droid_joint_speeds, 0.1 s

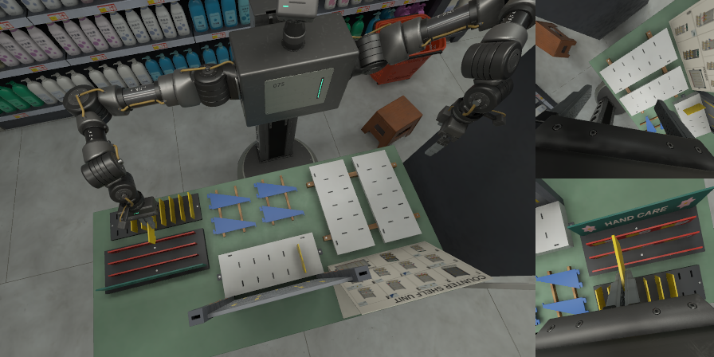R joints 101 97 -99 116 -71 -8 -73, 387 -586 170, 38 -1 -93, 0 -100 1, 3. L joints 158 50 -135 126 -78 38 -161, 381 379 378, 0 0 -100, 71 -70 0, 110. Torso joints 696. Base. Camera 667 -220 1109, -35 8 -93, 23 97 -1

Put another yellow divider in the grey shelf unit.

[-0.19, -0.55, -0.03, 0.29, 0.10, -0.31, 0.78, 1.00, 0.00, 0.00, 0.00, 0.01, 0.00, 0.00, 0.01, 0.00, 0.000, 0.000, 0.000, 0.00]
